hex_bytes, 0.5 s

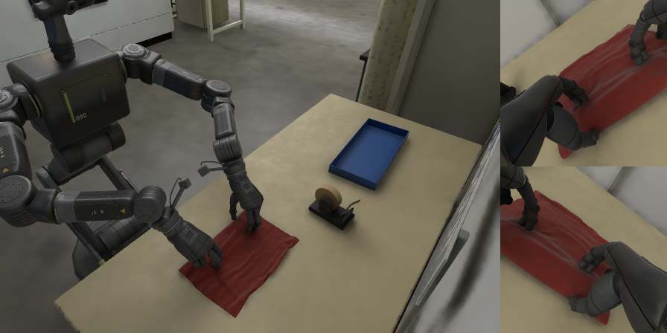R -117 770 539, 10 98 14, 86 -2 -51, 49, tips 15 16 124, 23 80 125, 6 80 125, -10 40 66, -22 39 59. L -22 769 655, -11 98 -13, -68 2 73, 51, tips 16 -14 125, 23 -81 125, 7 -81 125, -10 -40 66, -21 -40 59. Base. Camera 1592, 0 64 76, 100 0 0

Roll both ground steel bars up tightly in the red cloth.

7F17FA8608008008008C47FA7968148128268048007D580C8017FA8107FF80081A7F080C866800800800B237FC7B380180084D80180185E7FE800800800800800800800800800
